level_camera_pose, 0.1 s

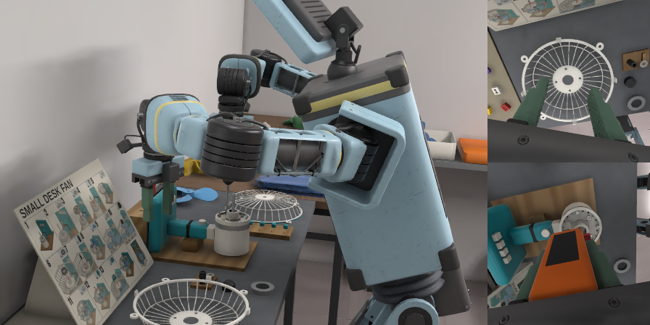R -15 480 1800, 0 100 1, 98 0 -17, 42. L -158 502 1435, 0 100 0, 60 0 80, 48. Base. Camera 734, 1 26 97, 100 -5 0
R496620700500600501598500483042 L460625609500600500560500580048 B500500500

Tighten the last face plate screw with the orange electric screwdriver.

R496620700500600501598500483025 L460626609
